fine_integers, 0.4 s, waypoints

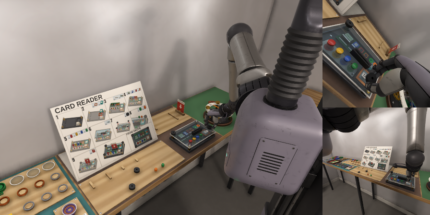R 196 -466 70, 0 0 -100, 86 -50 0, 17, tips 12 23 104, 20 53 106, 5 52 105, -9 36 47. Base. Camera 170 487 724, 25 -82 -52, -94 -32 6
19603,-46605,6982,-27231,-15626,-67,1665,1222,2329,10419,2028,5282,10577,473,5226,10498,-890,3588,4663,0,0,0

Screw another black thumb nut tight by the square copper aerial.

17699,-49235,5445,-27064,-15909,-10,184,1403,3649,10060,1871,4389,10286,466,4703,10282,-888,3592,4655,-6,-8,0
